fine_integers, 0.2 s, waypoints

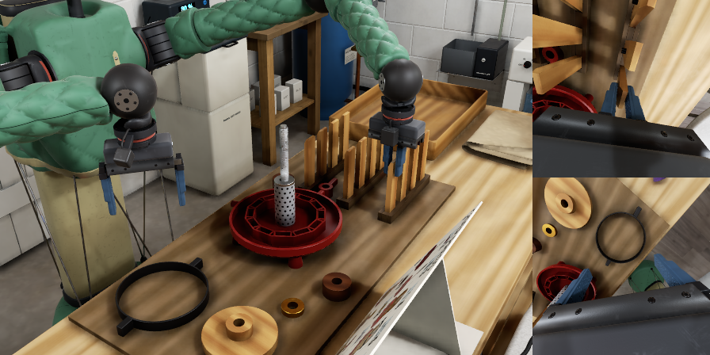R 768 -325 1095, 0 0 -100, -59 -81 0, 110. L 948 205 1000, 0 1 -100, 99 12 0, 15. Camera 1528 -812 1629, -60 63 -49, 73 68 -3
76774,-32485,109482,-29837,9767,-11,11000,94812,20461,100013,-20813,-23447,-28,1535

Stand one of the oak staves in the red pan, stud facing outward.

76742,-32489,109512,-29835,9773,-12,11000,94757,20463,100076,-20812,-23454,-37,0
